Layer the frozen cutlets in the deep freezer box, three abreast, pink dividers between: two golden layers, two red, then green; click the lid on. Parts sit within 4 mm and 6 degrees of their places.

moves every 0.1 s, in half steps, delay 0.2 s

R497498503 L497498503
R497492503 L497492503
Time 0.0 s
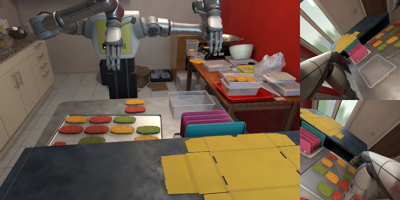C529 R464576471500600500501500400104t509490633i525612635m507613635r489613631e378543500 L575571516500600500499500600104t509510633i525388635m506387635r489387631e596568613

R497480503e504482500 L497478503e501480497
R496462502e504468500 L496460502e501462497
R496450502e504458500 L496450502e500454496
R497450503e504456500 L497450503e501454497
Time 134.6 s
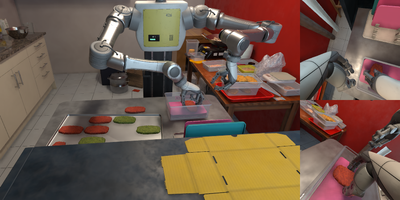C529 R553641492502600501599497511056t513514634i526586635m507586635r489545561e441572489 L581613493441569541439428534017t516466634i525433635m507433635r489457571e659559546

Rt500502500i500499500m500499500
R496496502501500497500t500500501i500501500m500501500
R496494502500500496500t500499500
R495494503499500494500i500501500m500501500
R496496502500500496500t500499500i500502500m500501500
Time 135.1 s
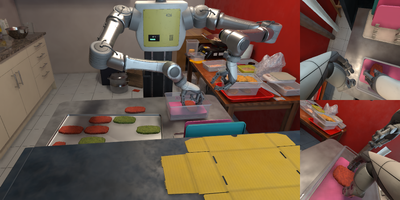C529 R553641492503600501599497511058t512513634i526586635m507587635r489545561e440573489 L581613493441569541439428534017t516466634i525433635m507433635r489457571e659559546

Rt500497500i500504500m500504500r500499502
R499498503i500504500m500504500r500499505
Rr500499506
R497498503501500497500t500503500i500498500m500498500r500499507
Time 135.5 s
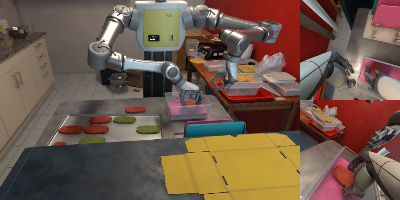C529 R552641492506600501599494511061t512511634i526589635m507589635r489545562e439573489 L581613493441569541439428534017t516466634i525433635m507433635r489457571e659559546

R492494502501500484500t501506500i500493500m500494500r500499505
R489490501504500470500t502509500i500490500m500490500
R492488502504500461500t502511500i500490500m500489500
R496490502505500463500i500495500m500495500
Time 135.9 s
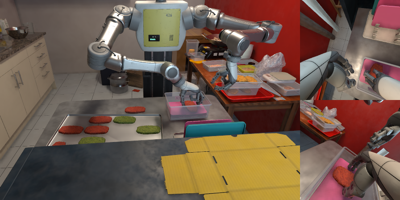C529 R552640492510599502599490511059t512513634i526588635m507588635r489543570e436575490 L581613493440569541439428534017t516466634i525433635m507433635r489457571e659559546

R505496502502500475500t500503500i500496500m500496500
R514500502t500499500i499500500m500499500
R520502504501500497500t500503500i500498500m500497500r500500499
R518502505t500506499i500497499m500497499r500500497
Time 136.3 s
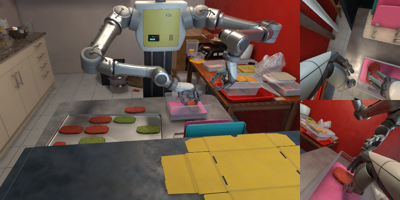C529 R553638492533594504594467511040t514522634i526579635m507579635r489543571e428582496 L581613493441569541439428534017t516466634i525433635m507433635r489457571e659559546

R515502504t500505499r500500497
R511500504t500499500i500501500m500501500r500500502
R508498503i500502501r500500503
R505498502
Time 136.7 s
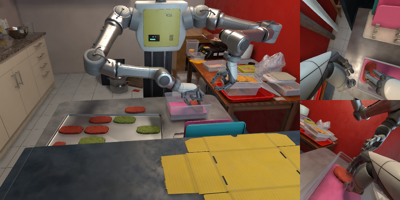C529 R557639493534594505593466511033t515526633i525575635m507575635r489543569e431584495 L581613493440569541439428534017t516466634i525433635m507433635r489457571e659559546

hold
hold
hold
R486486502498500501500t499495501i500503500m500504501
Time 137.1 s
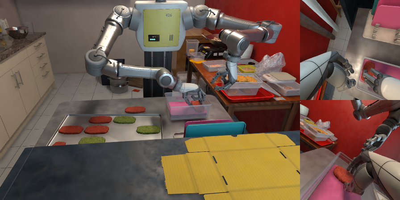C529 R559639492534594504593466511037t514524634i526578635m507577635r489543571e432584495 L581613493441569541439428534017t516466634i525433635m507433635r489457571e659559546

R471472500497500503500t498491500i500507500m500508500
R467464500497500512500t498490500i500510500m500510500
R471464500497500523500t498491500i500511500m500511500
R475464498496500530500t499494500
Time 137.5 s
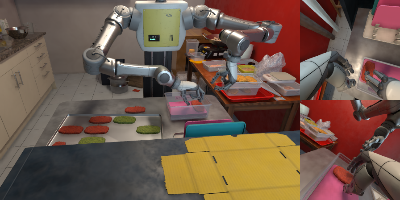C529 R555636492532595503594468511049t513518634i526583636m507583635r489543571e430582495 L581613493440569541439428534017t516466634i525433635m507433635r489457571e659559546

R477466497497500532500
R480470500496500530500e528420470
R482474499497500526500
R487472501499500518500
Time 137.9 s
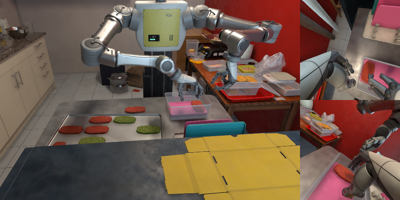C529 R549629491512599501599488511065t512510634i526592636m507592635r489543571e431569490 L581613493441569541439428534017t516466634i525433635m507433635r489457571e659559546

R490474502501500511500
R495480503
R496486502
hold
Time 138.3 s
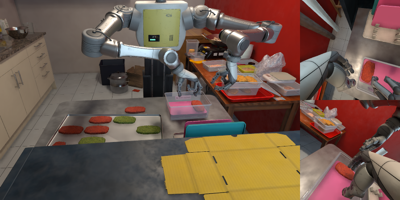C529 R547624491500600500599500511065t512510634i526592636m507592635r489543571e435558486 L581613493441569541439428534017t516466634i525433635m507433635r489457571e659559546

hold
hold
R486498504500492500500t500497500i500503500m500503500 L503498483495504504500t500501500i500499500
R473498504500484500500t499494500i500506500m500506500 L507498464489508510500t500494498i500502499m500503499r500500499
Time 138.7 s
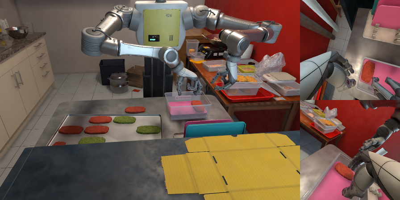C529 R547623491500600500599500511065t512510634i526592636m507592635r489543571e435556486 L581613493441569541439428534017t516466634i525433635m507433635r489457571e659559546

R460498503500476500500 L513498443482512513500t500500501i500500501m500501500r500500501
R450498506500470500500 L517500428479516516500t500497500i500501500m500501500r499500500
R443496504500464500500 L521500417476518520500t501487496i499506498m500506498r500500498
R441496505500462500500 L522500410474518521500t500501500i500501500m500499500r500500501
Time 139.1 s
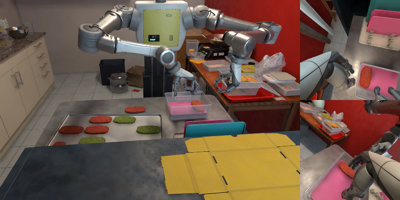C529 R541623491500600500597500524076t511505634i526597636m507597635r489543571e432552486 L583613484438568539447427544014t516464634i525433635m507435635r489457571e658560546

R441496505500462500500 L521500411472518520500m500498501r500500501
R439496506502462499500 L520502414468516517500r500500501
R437498507503462501500e477498508 L518502419467514515500m500499501
R437498507501462502500e477500508 L517502426464512512500
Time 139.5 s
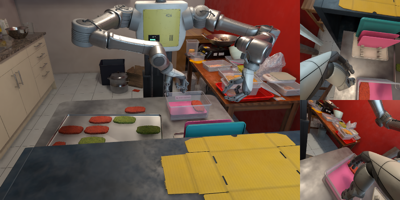C529 R529623492501600499587499549077t511504634i526598636m507598635r489543571e425547488 L588613465434566536466430563013t516463634i525435635m507435635r489457571e656564544

R439496506501462502500e479500507 L512504435462510509500
R439496506501460502500 L508506441461506507500
R439496506503460501500 L503506450460502503500
R439498506503462501500 L500506458459498501500e497524512
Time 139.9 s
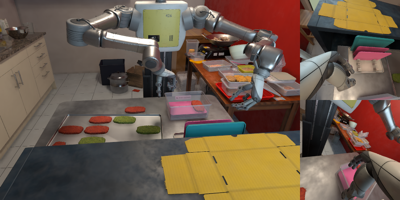C529 R517622493501600500571499570077t511504634i526598636m507598635r489543571e419547490 L591615449431568526477446581015t516465634i525434635m507434635r489457571e654570542

R438498504501462502500 L498506468460496499500e497528517
R438498504500462500500 L496508473461496496500
R439498506501462502500 L495508474461496496500
R438498504501462502500 L495508474459496497500
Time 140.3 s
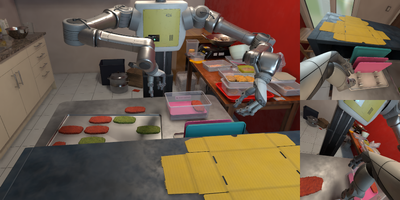C529 R506622493501600501552499585077t511504634i526598636m507598635r489543571e415547492 L592616440431572509477467592015t516465634i525434635m507434635r489457571e653575544

R438498504501462502500 L495510474460496499500
R438498504501460502500e491492504 L495510474462496498500
R436498505501460502500e489490505 L494510477463496497500
R438502504499462503500e487494506 L491512480469496499500
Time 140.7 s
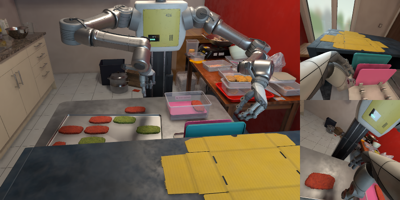C529 R492622494501600502524498597077t511504634i526598636m507598635r489543571e411546494 L592619433433572484475497597015t516465634i525434635m507434635r489457571e651585549

R443520504498464501500e492510506 L484518485476496500500
R449540504500468500500e495522504 L478520490485496500500
R467560504501482502500e506534499 L480516496
R486572502 L487510500
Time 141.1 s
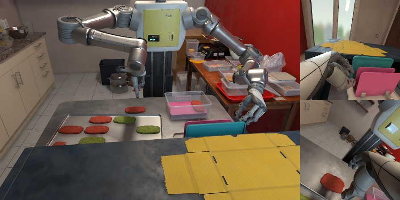C529 R480624495501600502497498600077t511504634i526598636m507598635r489543571e408545496 L590622428434569469473517595015t516465634i525434635m507434635r489457571e646597552

R498562501498498501500
R501546502 L497500503
R499526503
R499514503
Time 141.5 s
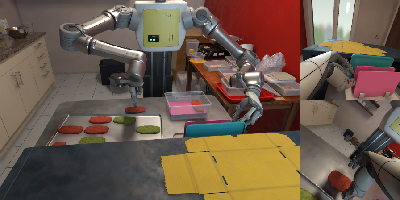C529 R477637495500600502491498600077t511504634i526598636m507598635r489543571e409553496 L588624427434568467472518594015t516465634i525434635m507434635r489457571e642602552

hold
L498498501
hold
hold
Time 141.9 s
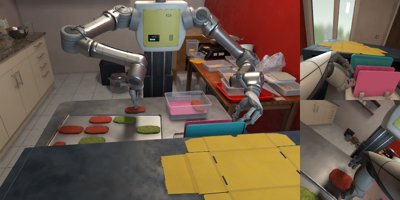C529 R477640495500600502491498600077t511504634i526598636m507598635r489543571e409556496 L588624427434568467472518594015t516465634i525434635m507434635r489457571e642602552

R500514504i500499500m500498500
R500530504501500502500t501503500i500496500m500495500
R498536505i500496500
R499530503i500496500m500495500
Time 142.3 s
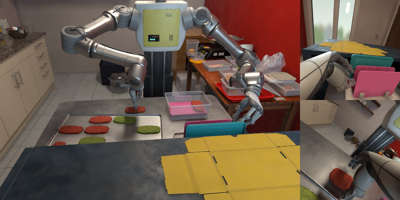C529 R477643495500600502491498600076t511504634i526597636m507596635r489543571e409557496 L588624427434568467472518594015t516465634i525434635m507434635r489457571e642602552

R499522503t501503500i500496500m500495500
R499516503t501503500i500496500m500495500
R499512503t501503500i500495500m500495500
R498508501t501504500i500495500m500495500
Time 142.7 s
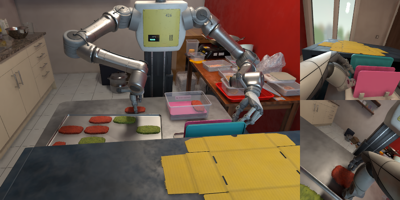C529 R477648495499600502491498600067t512508634i526592636m507590636r489543571e411561496 L588624427434568467472518594015t516465634i525434635m507434635r489457571e642602552

Rt501504500i500495500m500495500
Rt501504500i500495500m500495500
R497502503502500499500t500500499i500495500m500500499
Rt500501500i500499500m500499500
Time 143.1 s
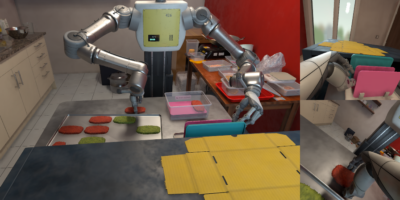C529 R478650495499600502491498600058t512511634i525586636m507585636r489543571e411562496 L588624427434568467472518594015t516465634i525434635m507434635r489457571e642602552

Rt500506500i500499499m500497499r500500499
Rt501509500i500498499m500495499r500500497
Rt501509500m500496499
R498500501t501509500i500497500r500500497
Rt501509500r500500497
